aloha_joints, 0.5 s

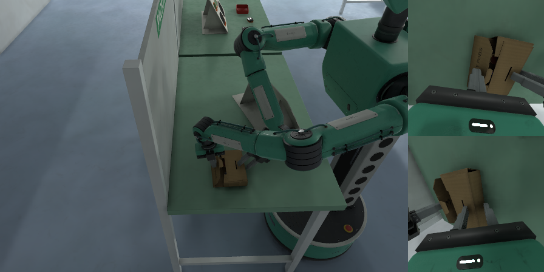R joints 96 -6 -129 101 -126 69 42, 530 73 37, 58 -7 -81, -81 11 -58, 38. L joints 87 12 -110 65 103 -77 -47, 659 54 53, -17 3 -99, -98 13 17, 0. Torso joints 656. Base. Camera 833 777 980, -13 -69 -72, -98 20 -1
[1.511, 0.205, -1.921, 1.136, 1.790, -1.344, -0.816, 0.00, 1.684, -0.112, -2.255, 1.768, -2.204, 1.207, 0.733, 0.34, 0.656, 0.000, 0.000, 0.000]

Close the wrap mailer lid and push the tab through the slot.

[1.458, 0.192, -1.939, 1.109, 1.689, -1.234, -0.806, 0.00, 1.677, -0.108, -2.256, 1.758, -2.196, 1.193, 0.720, 0.34, 0.656, 0.000, 0.000, 0.000]
